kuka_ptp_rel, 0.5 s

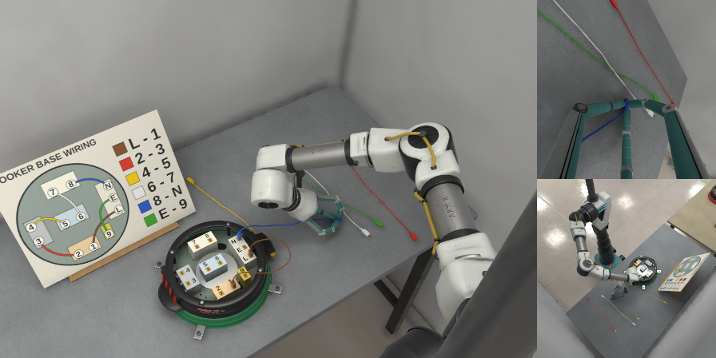R joints 91 36 -114 81 -112 101 27, 531 -362 20, -10 -67 -73, -91 -23 34, 8, tips 0 -11 200, 9 5 200, -9 5 200. Torso joints 362. Base. Camera -43 218 1127, 54 -34 -77, -52 -85 1

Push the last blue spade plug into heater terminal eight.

PTP_REL {A1 -0.08, A2 1.76, A3 1.28, A4 0.85, A5 1.03, A6 -2.26, A7 -0.84}
GRIP(17.7)
SET_thumb({thumb_x 0.0, thumb_y -8.2, thumb_z -0.4})
SET_index({index_x 5.8, index_y 3.8, index_z -0.1})
SET_middle({middle_x -6.9, middle_y 3.5, middle_z -1.0})
